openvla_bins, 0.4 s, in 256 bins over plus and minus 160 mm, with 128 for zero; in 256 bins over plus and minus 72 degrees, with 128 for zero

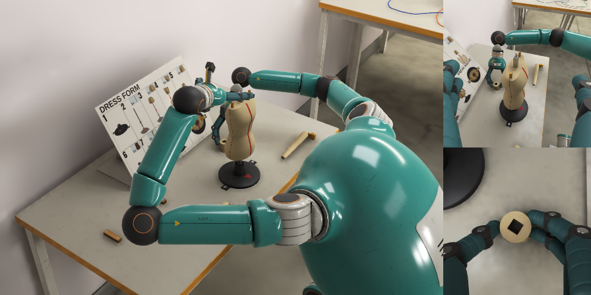R 10 -18 1959, -26 96 13, -87 -29 40, 31, tips 0 -27 145, 12 20 147, -12 23 147. L 5 -155 1507, 35 -21 91, 92 23 -30, 126, tips 0 75 145, 12 -74 147, -12 -74 147. Base. Camera 1915, 0 -80 -60

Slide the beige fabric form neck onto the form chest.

128 123 125 128 128 128 25 128 142 123 128 120 125 128 118 125 128 128 128 128 128 128 255 128 128 128 128 128 128 128 128 128 128 128 128
